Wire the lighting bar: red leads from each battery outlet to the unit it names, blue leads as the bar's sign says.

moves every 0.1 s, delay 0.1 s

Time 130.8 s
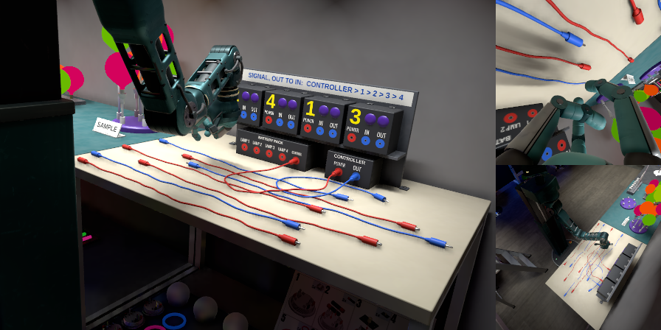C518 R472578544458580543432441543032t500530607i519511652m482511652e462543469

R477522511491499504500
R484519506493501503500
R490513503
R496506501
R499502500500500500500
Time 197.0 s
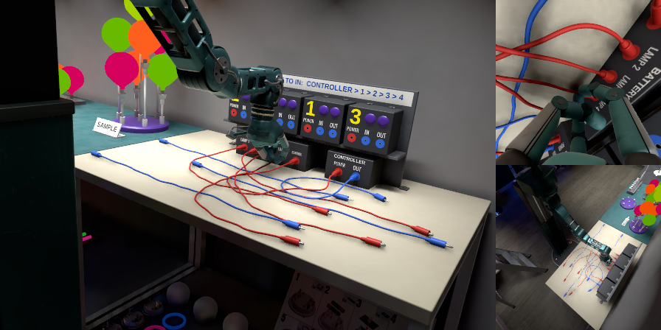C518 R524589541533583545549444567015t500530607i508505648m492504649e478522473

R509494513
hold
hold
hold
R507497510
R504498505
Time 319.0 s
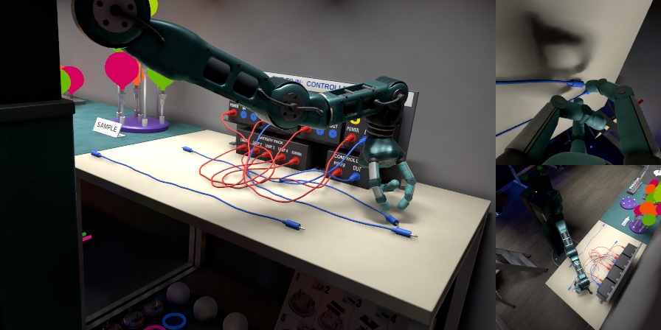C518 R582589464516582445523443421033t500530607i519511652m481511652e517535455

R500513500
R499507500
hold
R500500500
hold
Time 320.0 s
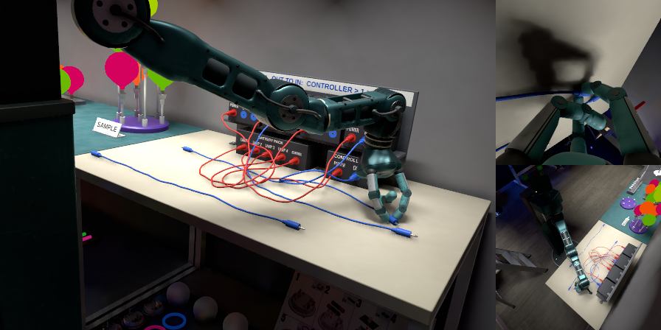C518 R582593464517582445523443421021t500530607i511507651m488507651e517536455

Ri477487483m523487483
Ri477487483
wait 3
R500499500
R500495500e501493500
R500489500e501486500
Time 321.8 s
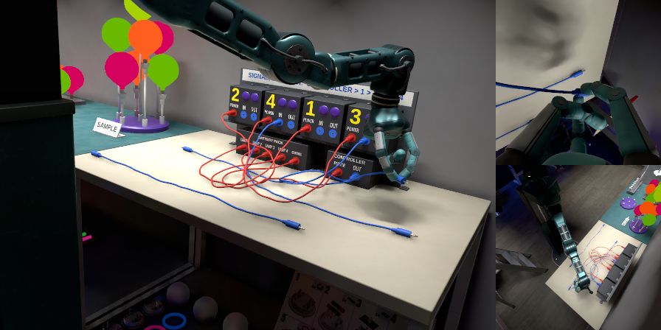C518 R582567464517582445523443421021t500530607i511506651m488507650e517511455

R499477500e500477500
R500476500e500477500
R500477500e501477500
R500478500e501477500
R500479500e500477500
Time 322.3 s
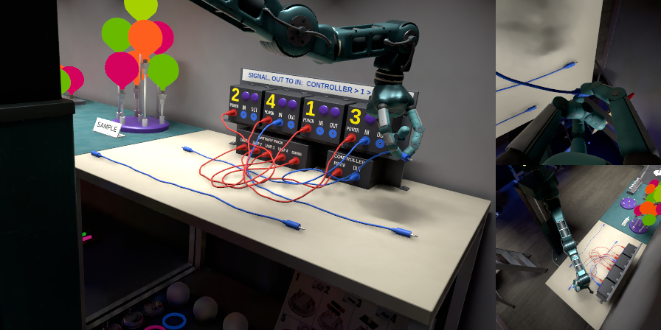C518 R582555464517582445523443421021t500530607i511506651m488507650e517499455

R500479500e500477500
R500481500e500477500
R500486500e500481500
R500492500e500489500
hold
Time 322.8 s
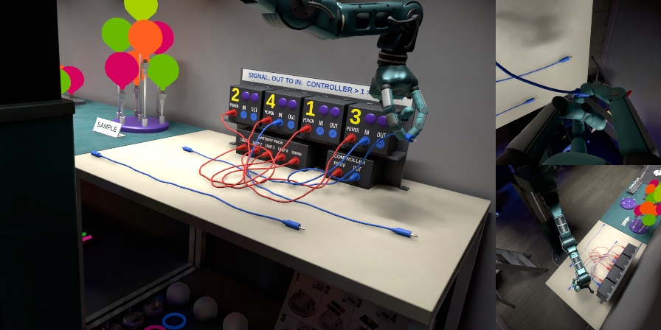C518 R582547464517582445523443421021t500530607i511506651m488507650e517489455

hold
hold
hold
hold
R493501503500494500500
R487503507500488500500
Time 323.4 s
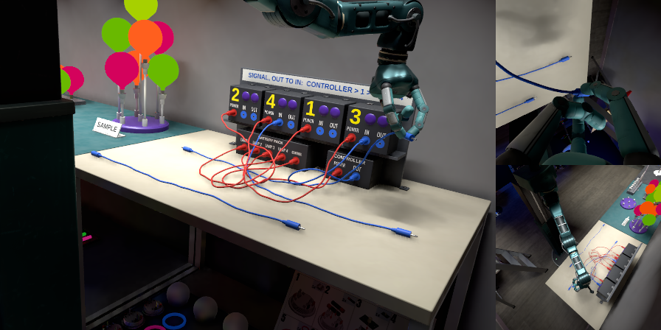C518 R582546464517582445524443422021t500530607i511506651m488507650e516491455

R482505510500484499500
R480504511501482498500
R479505510501482497500
R480505510502482496500
R480505510503482494500
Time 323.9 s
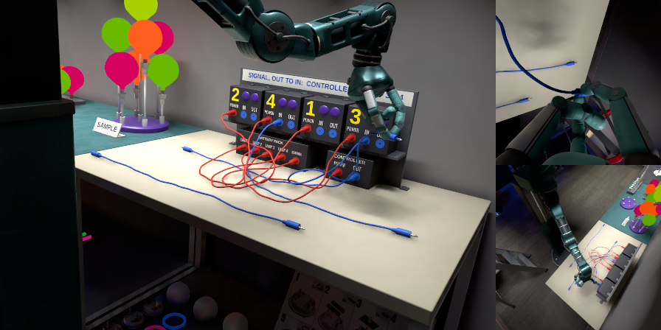C518 R573549470536582455544442432021t500530607i511506651m488507650e502510453

R480505510503482493500
R480506510502483493500
R481506511502483493500
R481505512502483494500
R482505512501482494500
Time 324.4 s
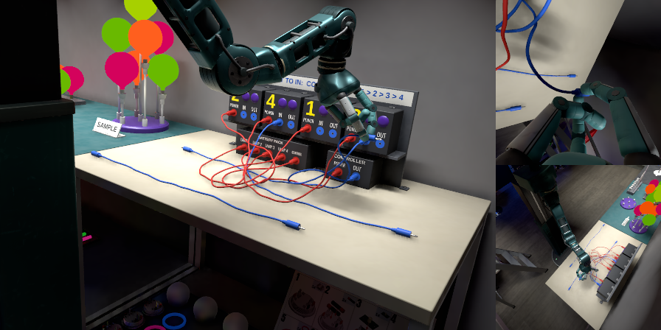C518 R563552476558577474558439446021t500530607i511506651m488507650e487523449

R483505512500482494500
R484505511500482494500
R484504512500482494500
R485504512499482495500
R486503513498482495500
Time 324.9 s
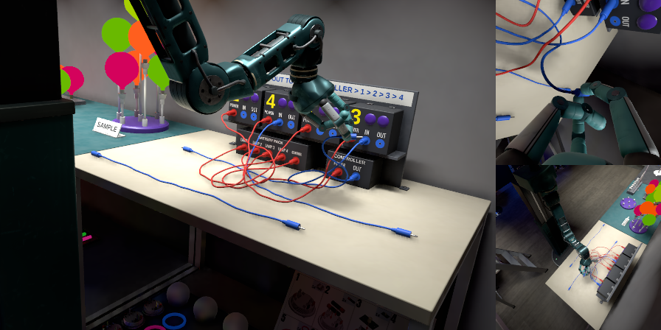C518 R555554483571570496565432467021t500530607i511506651m488507650e476530445

R487503513498482495500
R488503513498482495500
R489502514498481495500
R490501514497481496500
R491501514497482496500
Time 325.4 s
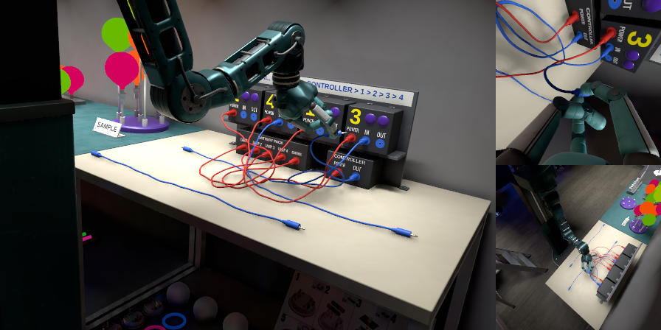C518 R548556491575564519566425493021t500530607i511506651m488507650e470533442

R491501515497482496500
R492501515496482496500
R493500515495482496500
R493499516496482496500
R493499517496482496500
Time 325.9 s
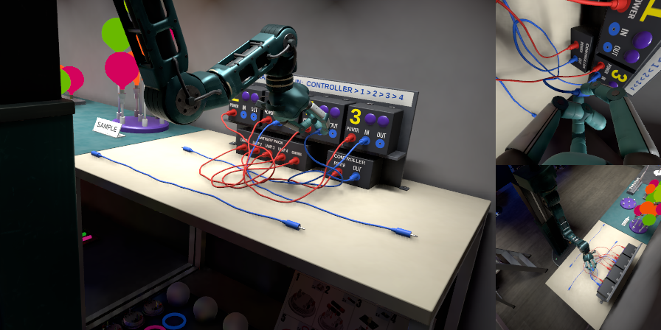C518 R544556500570561539558421520021t500530607i511506651m488507650e468533442

R494499518496482497500
R495500518495482497500
R496501518495482497500
R498502517494482498500
R500503518493483500500
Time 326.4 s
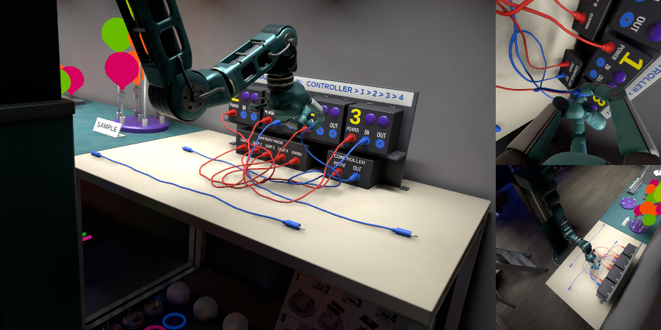C518 R541556510557561555543421544021t500530607i511506651m488507650e471531446

R504508524492488504500
R508514530490494509500
R508512525489498511500
R507507515490499511500
R505504508492500509500
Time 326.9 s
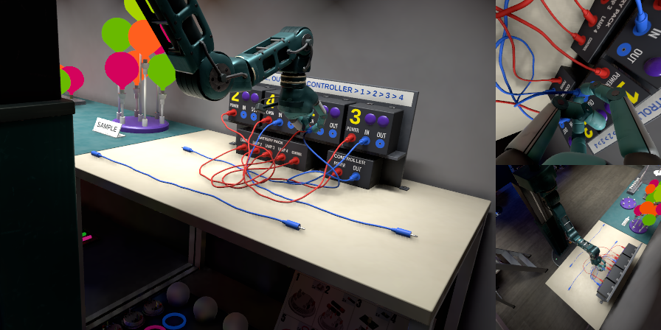C518 R544561522540576551544435562021t500530607i511506651m488507650e484520460

R504503504494500506500
R501502502497500503500
hold
R500500500
hold
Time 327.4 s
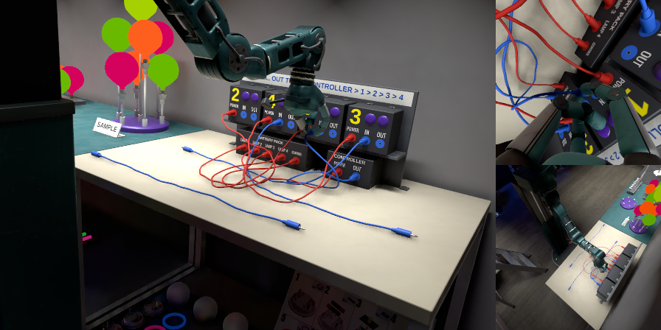C518 R545563524533582546548443567021t500530607i511506651m488507650e488516464

hold
R502498502499501501500
R503498505
R503498506
R503500504
R503500503
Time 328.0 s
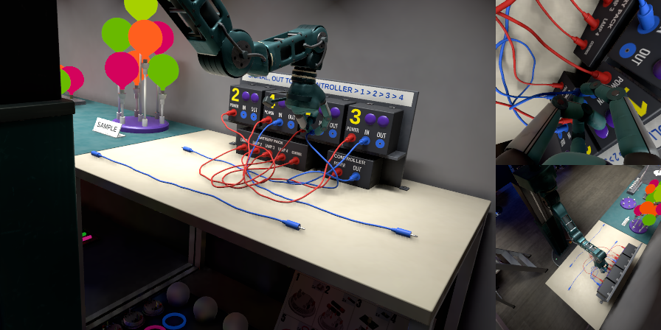C518 R546562525533583545549444567021t500530607i511506651m488507650e489513466

R502500503
R502499503
R502499503
hold
hold
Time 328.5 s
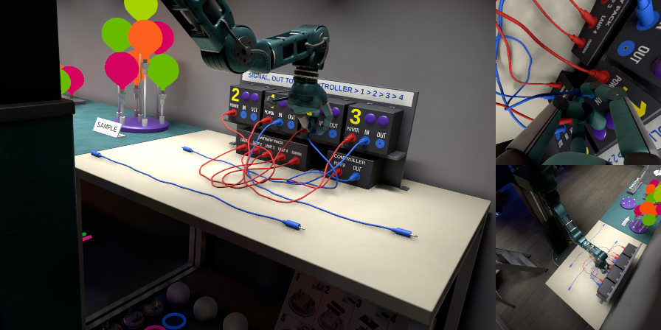C518 R547562527533583545550444567021t500530607i511506650m488507650e490511467

R501500502
hold
hold
R502500504
R504500505500500500500
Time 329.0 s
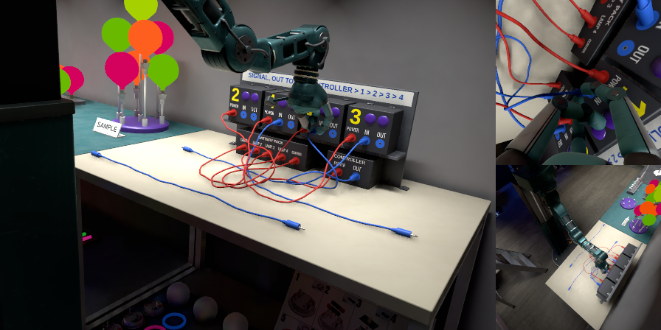C518 R547562527533583545550445567021t500530607i511506650m488507650e490511467

R505500507
R504500507
R505499508
R506500509
R506500509
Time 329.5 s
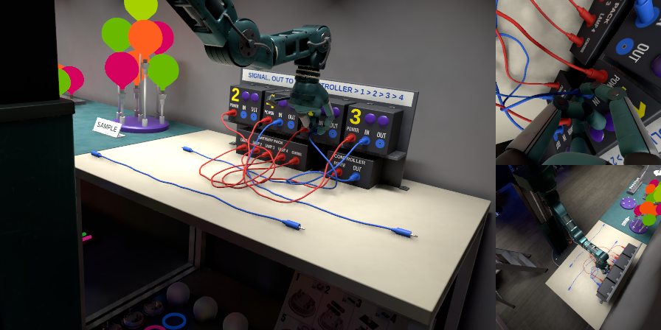C518 R548562528532584544550445567021t500530607i511506650m488507650e492508469

hold
R504499506
hold
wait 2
R502499503
R501499501
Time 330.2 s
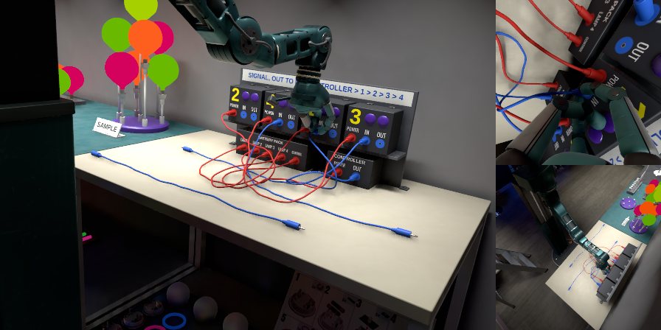C518 R549563529533584544550445567021t500530607i511506650m488507650e492508469

R500499501
hold
hold
Ri495497495m506497495
Ri512507498m488507498
hold
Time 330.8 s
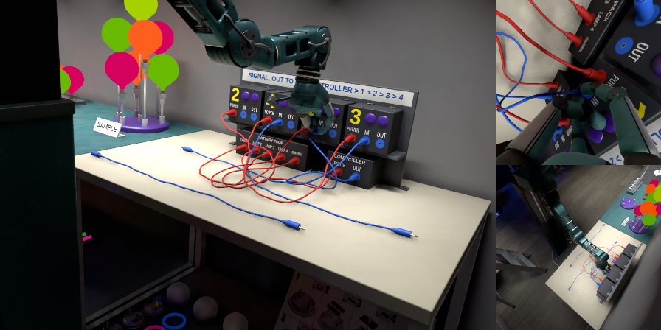C518 R549562529533583545550444567023t500530607i512507649m487507649e492509469

Ri512507497m488507497
Ri505503502m495503502
Ri499499504m501499504
Ri496498505m504498505
hold
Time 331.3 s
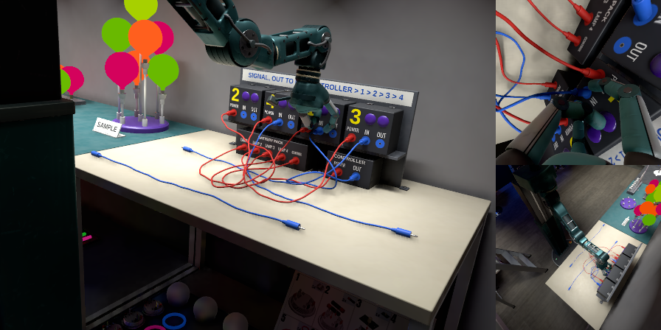C518 R549562529533583545550444567037t500530607i522512651m478513652e492509469

Rm503498501
hold
hold
R497494495504500496500
R493487490508500492500
R485483485511500489500
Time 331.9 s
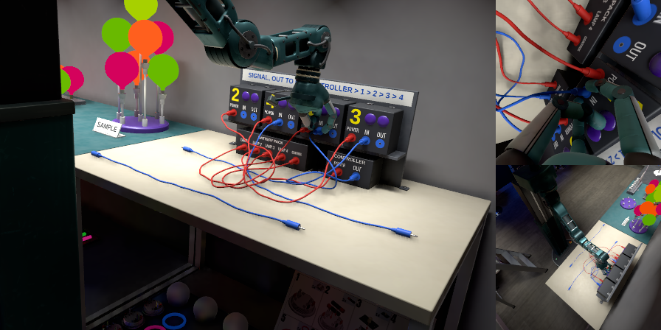C518 R548561528536580548547440565033t500530607i519511652m481511653e488515464

R478481483512499487500
R469486483510493488500
R464493486507487490500
R465500493503484493500
R467503500500483494500
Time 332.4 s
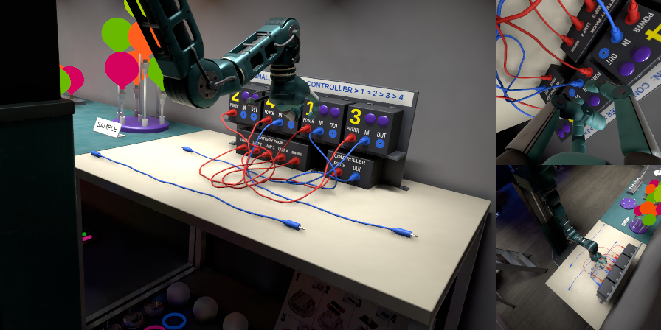C518 R534553521543563565526423558033t500530607i519511652m481511653e471530449

R463506508499481496500
R459508514498481498500
R457509521497483499500
R457510526496484501500
R459510529495484502500
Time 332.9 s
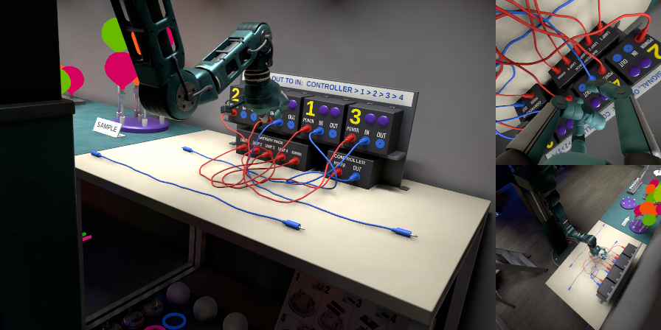C518 R512557528524564573502424565033t500530607i519511652m481511653e464533449

R460508530494484503500
R462506530493484503500
R462503530492483503500
R462501530492483503500
R462500530492483503500
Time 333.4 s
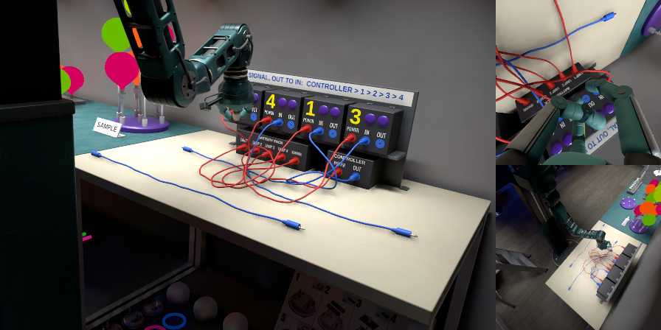C518 R491561545498573568485432572033t500530607i519511652m481511652e463527463

R462502531492483503500
R463506530492483502500
R464516528493485502500
R466525525494487502500
R470529520497492501500
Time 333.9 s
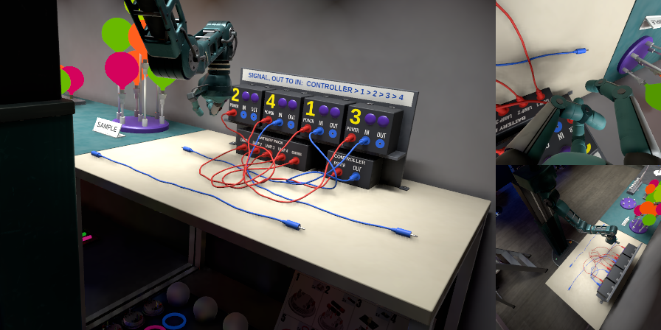C518 R471566561477581553466442574033t500530607i519511652m481511652e461514481

R476529514
R482524509
R488517505
R494509503
hold
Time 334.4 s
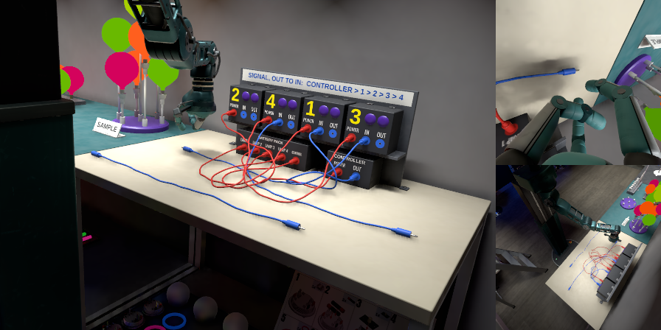C518 R460578567474582551463443573033t500530607i519511652m481511653e457509487

hold
hold
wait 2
R500503499e500503500
R500509500e500510500
R500516500e500517500
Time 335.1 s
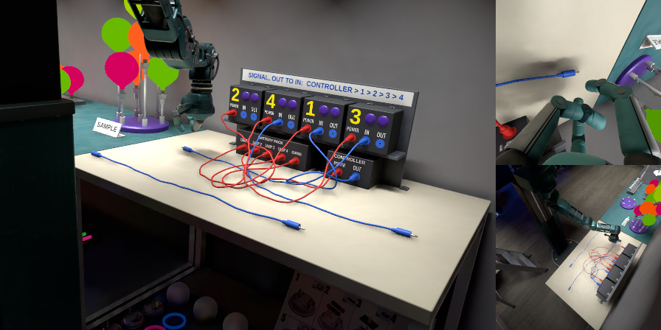C518 R460579567474582551463443573033t500530607i519511652m481511653e457511487

R500518500e500520500
R500515500e500516500
Re500508500
hold
hold
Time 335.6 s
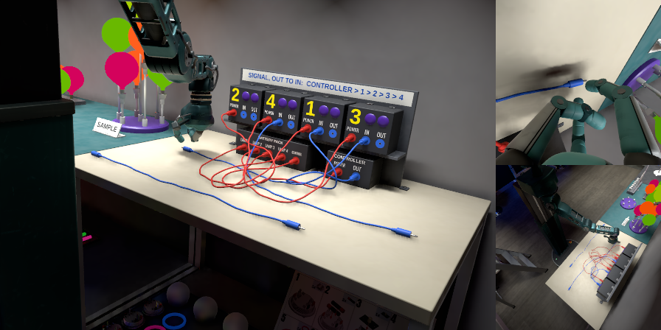C518 R460586567474582551463443573033t500530607i519511652m481511653e457517486

hold
hold
Ri505503500m495503500
hold
Ri504502500m496502500
hold
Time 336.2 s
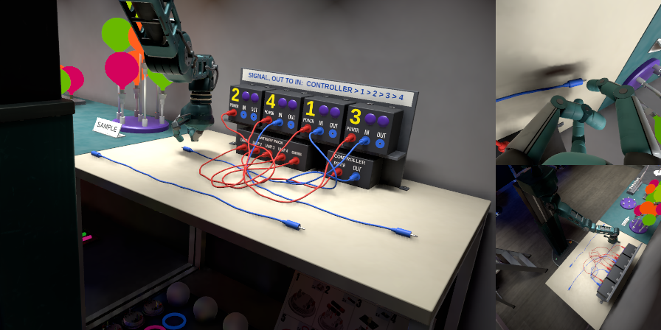C518 R460586567474582551463443573039t500530607i523513652m477513652e457517486

hold
hold
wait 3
R500509500
R500516500500501500500
R500517501
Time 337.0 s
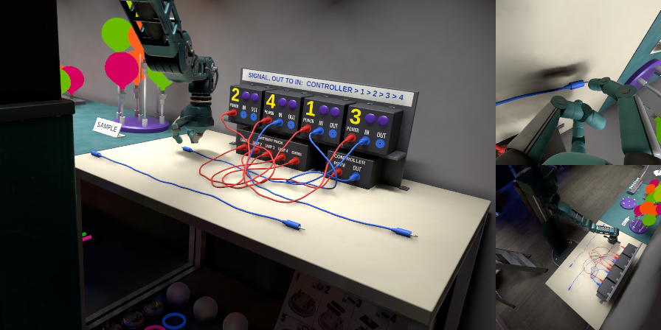C518 R460589567474582551463443573040t500530607i524514652m476514653e457516487

R500513501
R500507500
R501502500
hold
hold
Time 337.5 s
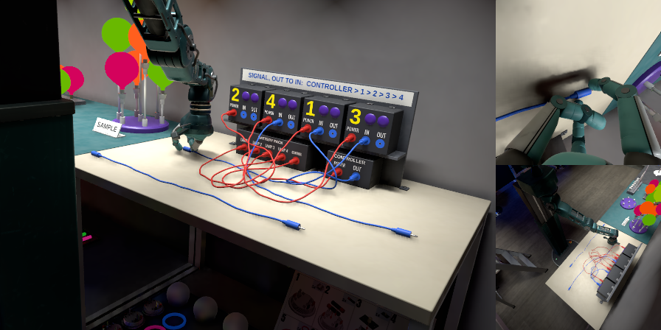C518 R460593567474582551463443573040t500530607i524514652m476514653e458513489

Ri491495500m509495500
Ri489493500m511493500
hold
hold
Ri497498500m507496499
Ri495497499m510494497
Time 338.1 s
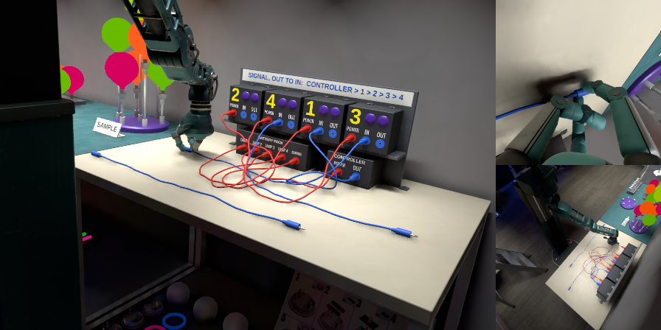C518 R460593567474582551463442573026t500530607i514508653m485509653e458513489

Ri494496498m511493496
Ri492495497m512493494
R499502499i490494496m511494494
Ri489494494m510494493
Ri488493492m509495492
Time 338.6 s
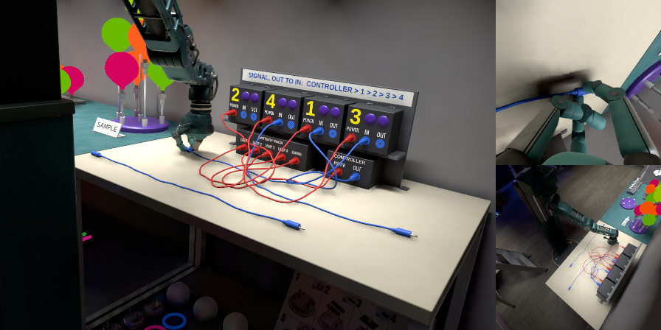C518 R461593567474582552463442573023t500530607i514508654m489507653e458513489

Ri487492491m507496493
Ri486492490
Ri485491489m505497496
hold
Ri508505500m491505499
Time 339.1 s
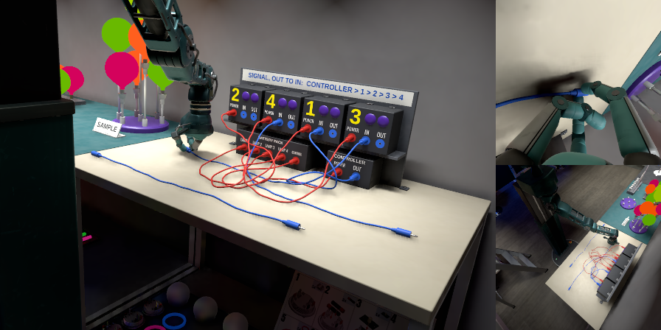C518 R460593567474582551463443573022t500530607i511507651m488507650e458513489

Ri514508500m488507498
Ri514508500m488507497
Ri509505502m493504501
Ri499500502m501499504
Ri495497502m505497504
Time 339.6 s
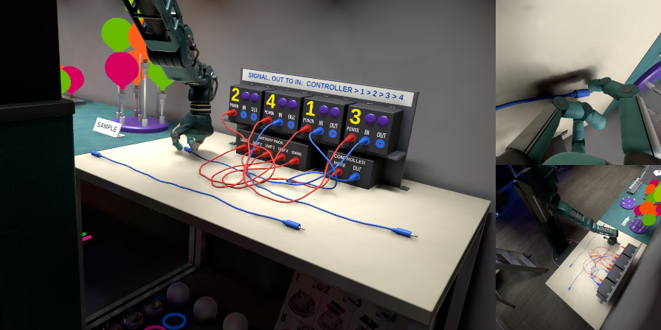C518 R460593567474582551463443573041t500530607i525514651m475514649e458513489

hold
Rm504498501
hold
hold
Ri482490495m518490495
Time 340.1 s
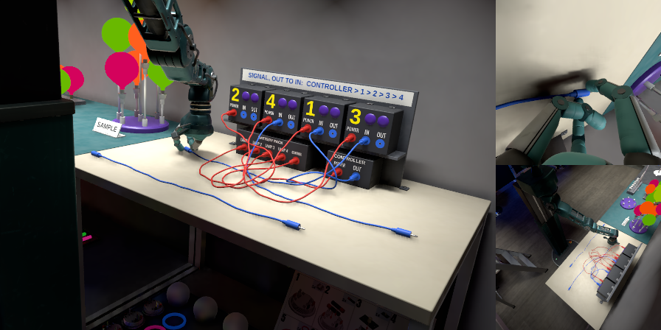C518 R460593567474582551463443573033t500530607i519511652m481511652e458513489

Ri477487487m523487487
Ri477487486m523487486
Ri477487483m523487483
Ri477487483m523487483
hold
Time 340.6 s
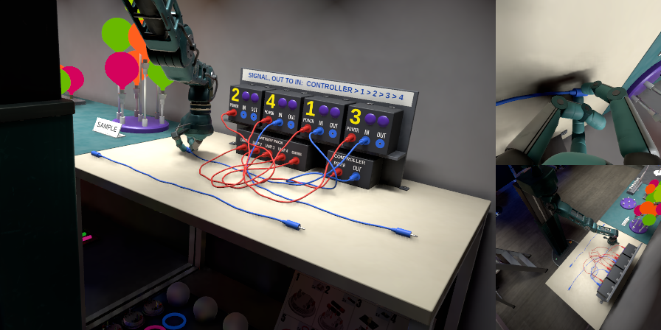C518 R460593567474582551463443573021t500530607i512507651m489506650e458513489

hold
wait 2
R500486499500504501500
R500470497500507502500
R500457495502508503500
R499452494503509504500
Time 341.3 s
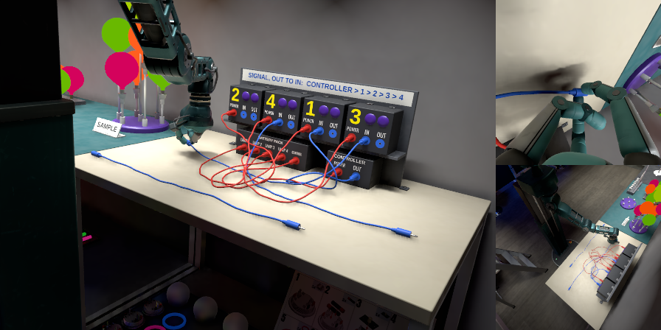C518 R460582566477581554471441575021t500530607i512507651m489506650e457520483

R499454494506511504500
R499460495509512504500
R499468494510513505500
R500473493509514506500
R502481493507515507500
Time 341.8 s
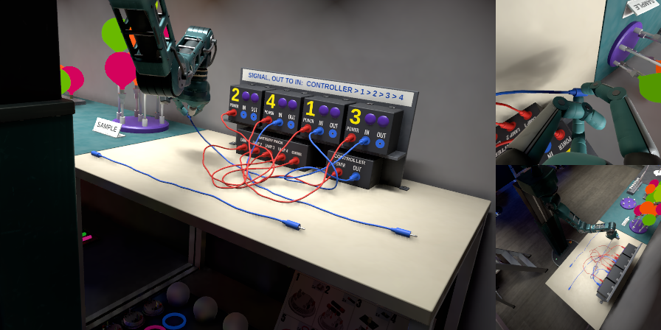C518 R460562563485570569493429570021t500530607i512507651m489506650e456529474

R504489493505515508500
R507495492504515509500
R511498492504516509500
R515498492504516508500
R518496491503515508500
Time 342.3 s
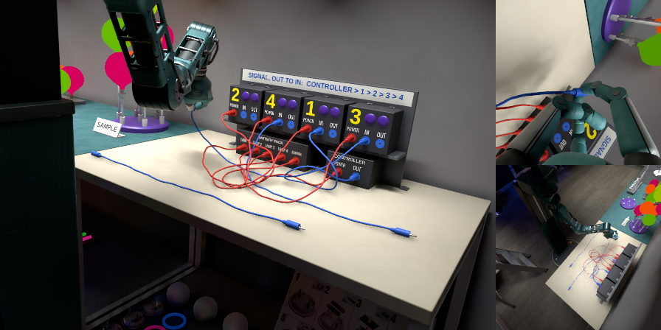C518 R465559559497563578523425562021t500530607i512507651m489506650e456534466

R523494491503515509500
R527493491502515509500
R531495491501516509500
R534497490501516508500
R535499490500516508500
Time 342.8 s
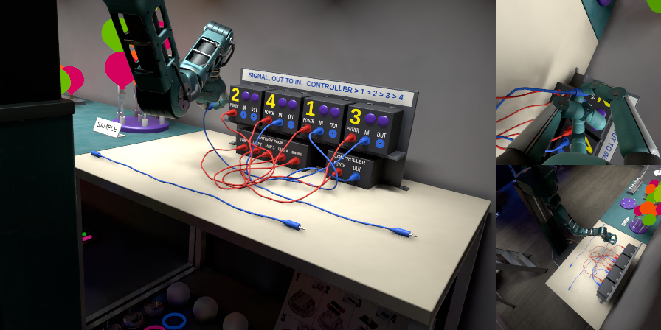C518 R480556554510560579551429548021t500530607i512507651m489506650e461536461

R535500493499515509500
R536505500496512508500
R535511507492507506500
R527513512489502504500
R518512514489498503500
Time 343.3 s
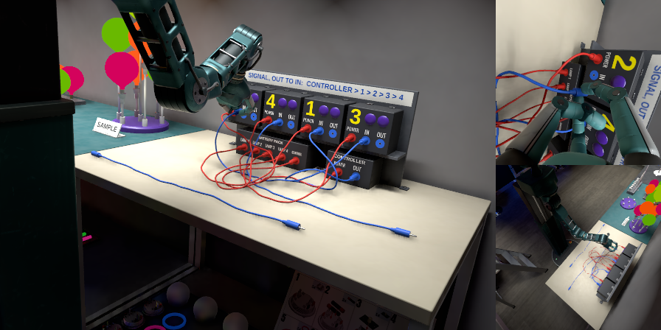C518 R498560554515569570567441544021t500530607i512507651m489506650e471530467

R511509512491496502500
R506506508493497502500
R503503503496498501500
hold
hold
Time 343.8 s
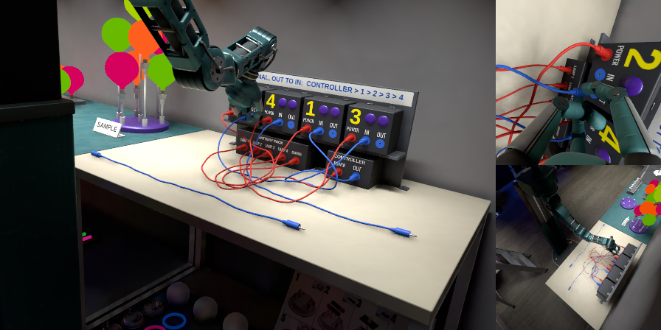C518 R501563557509577563567448553021t500530607i512507651m489506650e475522474

hold
hold
R502499503499500501500
R505499505
R506498505
R504500504
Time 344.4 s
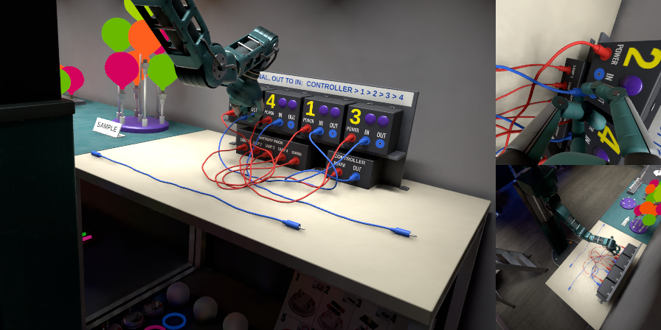C518 R503563559509577563567449554021t500530607i512507651m489506650e477520476

R503499504
R502499503
R502500503
R502500503
R502499502
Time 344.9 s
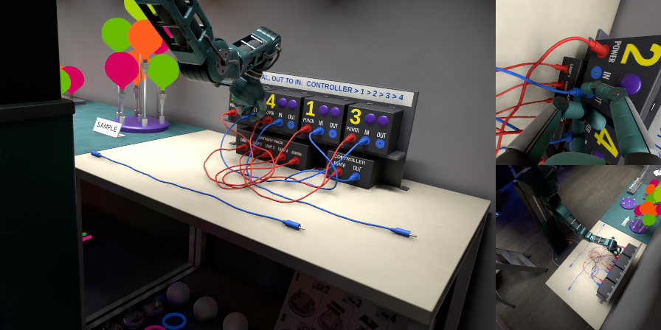C518 R504563560508578563567449554021t500530607i512507651m489506650e478518477

hold
hold
R503500503
R504500505
R505500506
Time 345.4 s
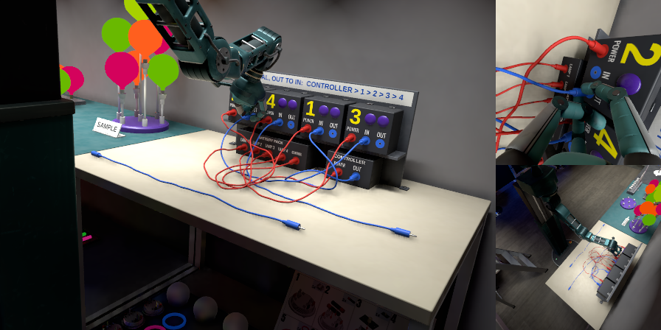C518 R504563561508578563567449554021t500530607i512507651m489506650e478517478

R505500506
R505500507
R506499508
R506500507
R505500506
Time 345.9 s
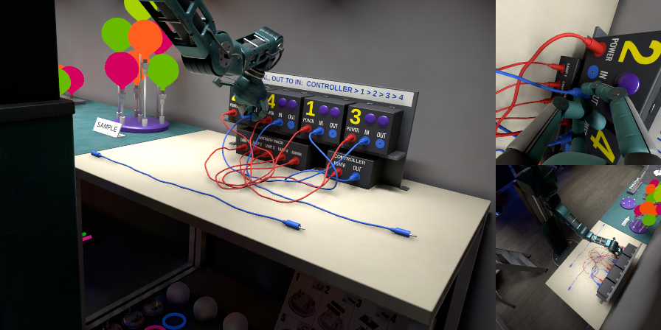C518 R505563562508578562567450554021t500530607i512507651m489506650e479515480

hold
hold
hold
hold
R503500503
R502500501
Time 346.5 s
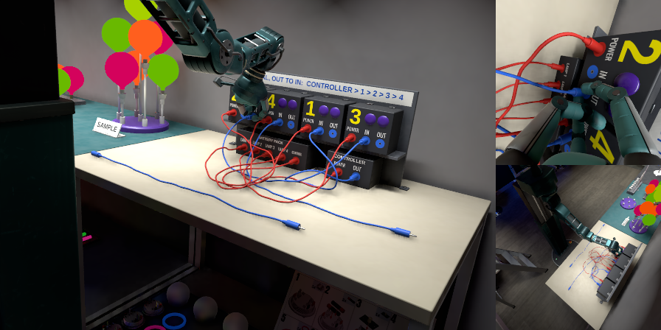C518 R505563562508578562567449554021t500530607i512507651m489506650e479515480

R501499501
hold
hold
Ri495497496m506497495
Ri513508499m488507498
Ri512507498
